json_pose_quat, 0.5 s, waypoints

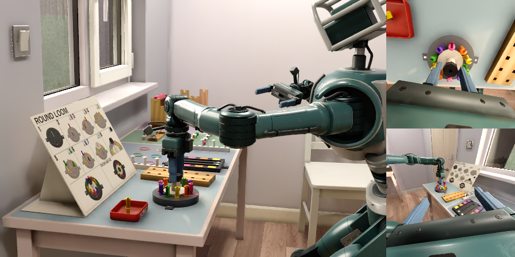R 327 -253 989, 51 86 -7, 83 -47 28, 110. L 508 233 813, 0 0 -100, -4 -100 0, 42. Base. Camera 20 1576 1259, 30 -93 -21, -95 -32 2
{"right": {"position": [0.327, -0.253, 0.989], "rotation": [0.249, -0.578, -0.448, -0.635], "gripper": 0.110}, "left": {"position": [0.508, 0.233, 0.813], "rotation": [0.002, -1.000, 0.019, 0.001], "gripper": 0.042}, "base": [0.000, 0.000, 0.000]}

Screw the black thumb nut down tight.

{"left": {"position": [0.509, 0.234, 0.813], "rotation": [0.003, -0.859, -0.513, -0.003]}}
